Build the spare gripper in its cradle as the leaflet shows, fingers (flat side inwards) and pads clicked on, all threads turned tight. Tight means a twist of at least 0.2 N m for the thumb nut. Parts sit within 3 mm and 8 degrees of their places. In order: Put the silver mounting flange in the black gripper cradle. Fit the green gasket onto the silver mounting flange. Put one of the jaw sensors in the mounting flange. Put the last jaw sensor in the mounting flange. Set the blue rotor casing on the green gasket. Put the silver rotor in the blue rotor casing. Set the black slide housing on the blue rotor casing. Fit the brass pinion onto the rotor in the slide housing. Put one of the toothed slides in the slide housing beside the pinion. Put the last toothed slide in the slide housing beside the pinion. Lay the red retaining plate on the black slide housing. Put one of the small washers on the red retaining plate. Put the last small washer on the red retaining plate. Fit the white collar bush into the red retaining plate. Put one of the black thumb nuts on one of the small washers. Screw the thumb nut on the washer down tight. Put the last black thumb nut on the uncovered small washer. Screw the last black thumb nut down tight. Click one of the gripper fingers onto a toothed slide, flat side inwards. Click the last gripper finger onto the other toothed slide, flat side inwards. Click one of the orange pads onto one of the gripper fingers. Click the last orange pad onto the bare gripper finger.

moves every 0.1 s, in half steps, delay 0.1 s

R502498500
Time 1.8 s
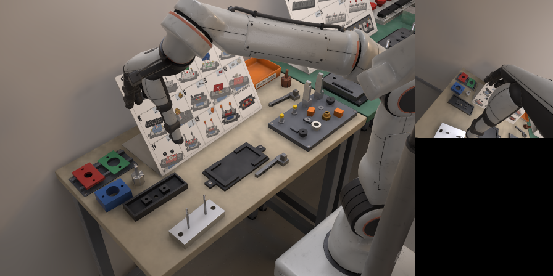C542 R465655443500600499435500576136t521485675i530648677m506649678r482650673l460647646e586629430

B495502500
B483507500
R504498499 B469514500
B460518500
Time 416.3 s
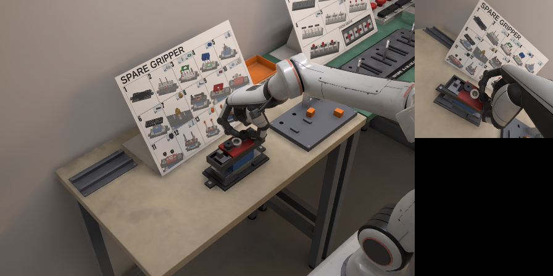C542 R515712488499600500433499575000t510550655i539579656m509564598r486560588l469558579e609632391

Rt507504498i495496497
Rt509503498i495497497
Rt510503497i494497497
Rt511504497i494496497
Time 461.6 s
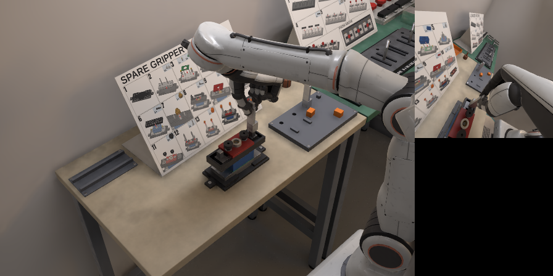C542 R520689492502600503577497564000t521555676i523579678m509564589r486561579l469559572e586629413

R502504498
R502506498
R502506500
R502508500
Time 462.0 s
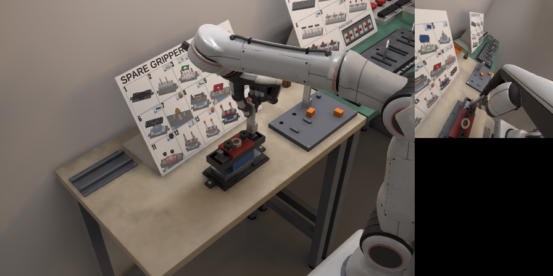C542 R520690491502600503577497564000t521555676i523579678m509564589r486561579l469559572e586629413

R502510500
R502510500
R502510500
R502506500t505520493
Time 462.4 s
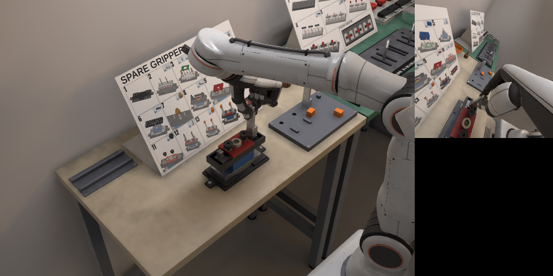C542 R520692492502600503577497564000t521555676i523579678m509564589r486561579l469559572e585629413

R502504500
R502502498
R502504498
hold
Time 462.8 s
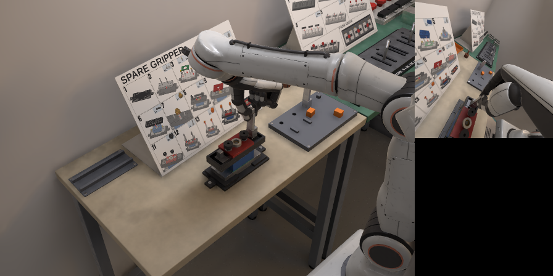C542 R520693492502600503577497564000t522555676i523579678m509564589r486561579l469559572e586629413

R502498500
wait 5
Rt504522492i504476491
R500502500t505528489i505471487
R500506500i505470487
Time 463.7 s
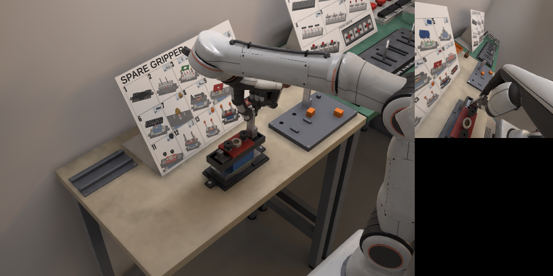C542 R520693492502600503577497564000t522555676i523579678m509564589r486561579l469559572e586629413

R502508500t505529488i505470486
R502512500
R502514500
R502518498
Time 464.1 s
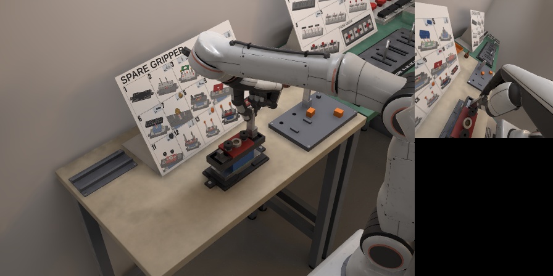C542 R520694492501600504577496564000t522555676i523578678m509564589r486561579l469559572e585629413

R502500500
Rt503529488
hold
hold
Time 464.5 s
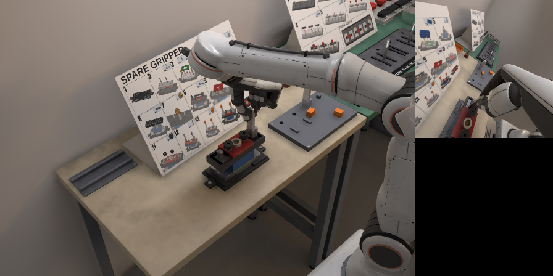C542 R520694492502600503577497564000t521555676i523578678m509564589r486561579l469559572e585629413

hold
hold
R502496498
R502494498
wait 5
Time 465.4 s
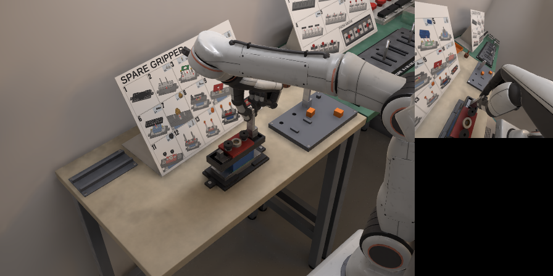C542 R520693492502600503577497563000t521554676i523578678m509564589r486561579l469559572e585629413

Rt502515495i503485495
Rt500501500i500499500
Rt500499500i500501500
Rt500498500i499501500
Rt500498499i500501499
Rt500498499i499502499
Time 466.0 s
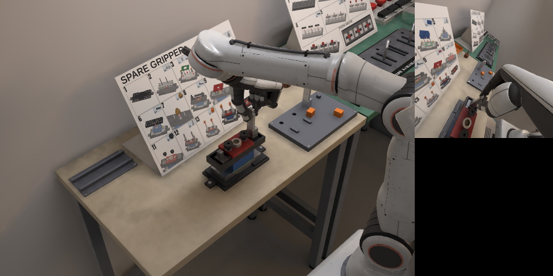C542 R520693492502600503577497564000t521552677i523580679m509564589r486561579l469559572e586629413

Rt500495500i499506499m500498504r500498505l501498503
Ri499507500m500499505l501497505
Ri499505501m500498511r500497510l501497508
Rm500501507r500499506l500499505
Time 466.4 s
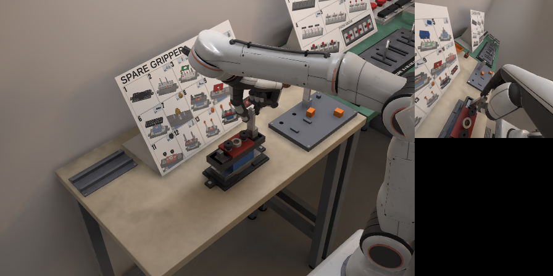C542 R520693492502600503577497564006t521547676i522586678m509563594r486559584l469557576e586629413

Rm499501506r500500505l500500504
Ri500499500m499500503r500500503l501500502
R502494500m500500503r500500503l501500502
R502488500m500500503r500500503l501500502
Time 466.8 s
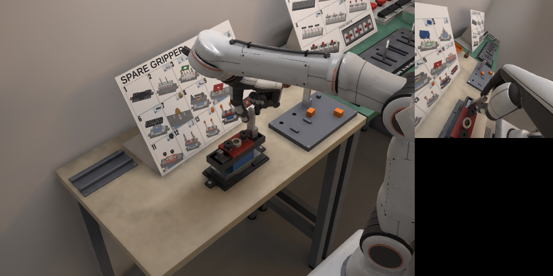C542 R520693492502600503577497564007t521547676i522587678m509562602r486558591l470556582e586629413

R502476500m500500503r500499502l500500502
R502460500r500499502
R504444501m500499502l500499501
R509430506
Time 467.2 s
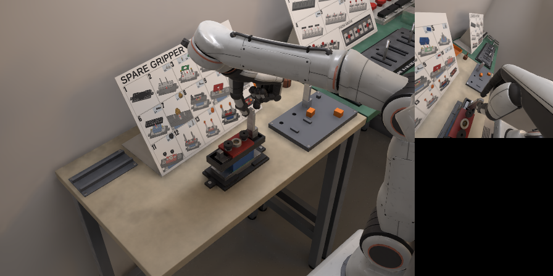C542 R520686492501600504577497564006t521547676i522587678m509562605r486557593l469556584e586629413

R524438523
R545462550498500500500
R562490567498498502500
R567510572498498502500
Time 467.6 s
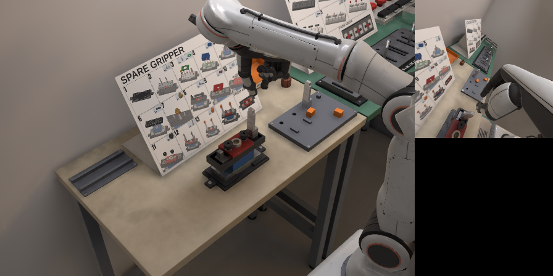C542 R525676497501600503577497564006t521547676i522587678m509561606r486557594l469555584e586629414

R569520573
R569524573502498500500
R571522573502498500500
R571522573
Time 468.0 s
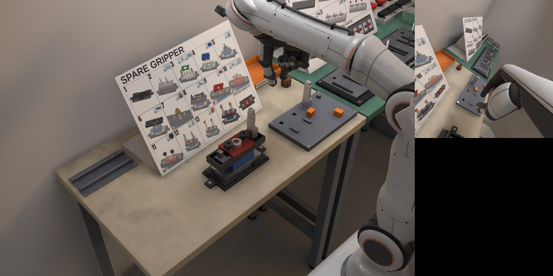C542 R539679513500600501576500565006t521547676i522587678m509561606r486557594l469555584e588629414

R569524573502500500500
R569524573502498500500
R566522570502498500500
R564524568
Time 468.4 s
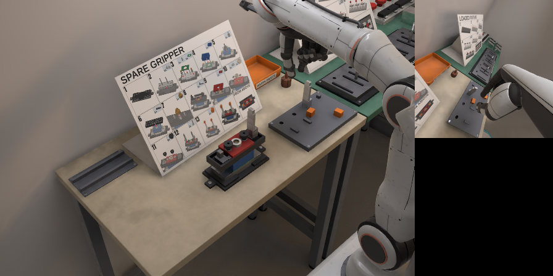C542 R556685530499600499575501566006t521547676i522587678m509561606r486557594l469555584e588629417

R555532560502500500500
R540542543
R525546527
R512546513
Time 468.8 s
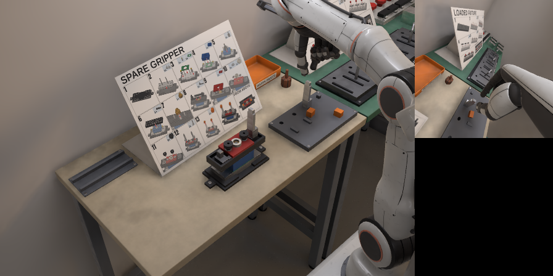C542 R565691541499600499575502566006t521547676i522587678m509561606r486557594l469555584e587630423

R505536503
R502526498
R500514498
hold
